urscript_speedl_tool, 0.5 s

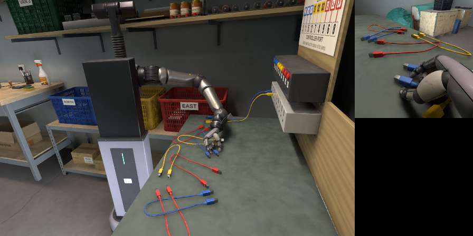R 135 510 798, 20 67 -72, -96 0 -27, 16, tips 13 19 104, 13 59 105, 6 36 62, -8 34 55. Base. Camera 521, -3 39 92, 100 7 0

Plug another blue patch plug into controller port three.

speedl(in_tool([0.000, 0.000, 0.000, 0.00, 0.00, 0.00]), a=5)
rq_move(255)
set_thumb([0.005, 0.049, -0.018])
set_index([0.009, -0.048, -0.020])
set_middle([0.000, 0.000, -0.005])
set_ring([0.000, 0.000, -0.005])
set_base([0.000, 0.000, 0.000])
